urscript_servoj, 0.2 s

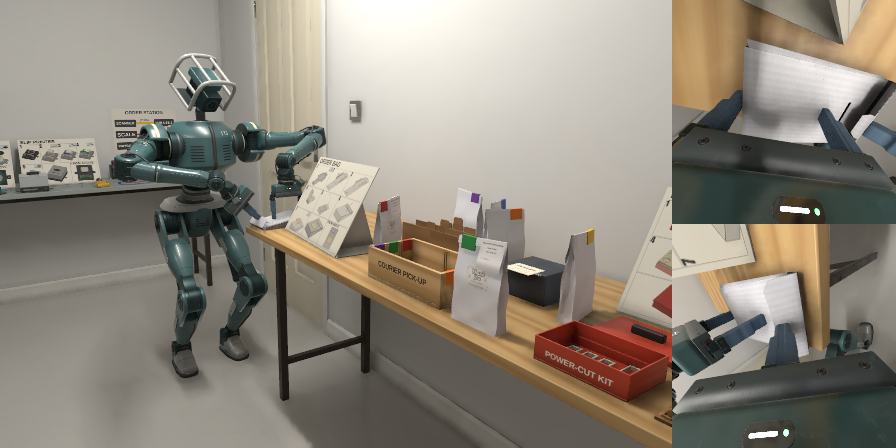R joints 80 34 -95 100 -78 39 -121, 455 25 45, 4 71 -70, -5 -70 -71, 0. L joints 97 37 -108 100 -87 75 -123, 465 153 37, 1 0 -100, -7 -100 0, 103. Torso joints 279. Base. Camera 2108 -826 435, -78 58 -22, 60 80 0
servoj([1.3917, 0.5960, -1.6665, 1.7442, -1.3646, 0.6796, -2.1137]) # right
rq_move(255) # right
servoj([1.6969, 0.6423, -1.8916, 1.7400, -1.5137, 1.3078, -2.1410]) # left
rq_move(16) # left
set_torso([0.279])
set_base([0.000, 0.000, 0.0000])

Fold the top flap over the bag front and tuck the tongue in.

servoj([1.3969, 0.5753, -1.6721, 1.7347, -1.3834, 0.6697, -2.0805]) # right
servoj([1.6944, 0.6400, -1.8947, 1.7379, -1.5156, 1.3086, -2.1414]) # left
rq_move(15) # left
